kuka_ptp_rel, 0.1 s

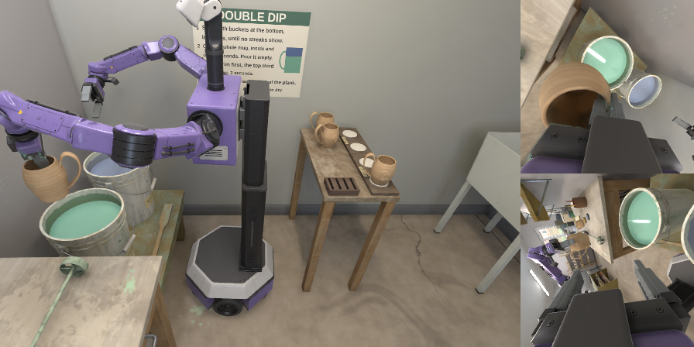R joints 122 27 41 71 40 -80 14, 587 -60 1092, -13 88 -45, 6 -45 -89, 94. L joints 144 62 43 90 -26 -96 77, 535 351 1100, 16 -28 -95, 48 -82 32, 10. Torso joints 734. Base. Camera -104 1071 1629, -3 -80 -60, -100 -1 5

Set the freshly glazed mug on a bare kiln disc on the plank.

R: PTP_REL {A1 -0.06, A2 -0.08, A3 0.02, A4 -0.07, A5 0.01, A6 0.03, A7 -0.01}
L: PTP_REL {A1 0.02, A2 0.07, A3 -0.03, A4 0.04, A5 -0.04, A6 0.01, A7 -0.02}
L: GRIP(0.0)
SET_base({forward 0.0, left 0.0, turn_left 1.25})
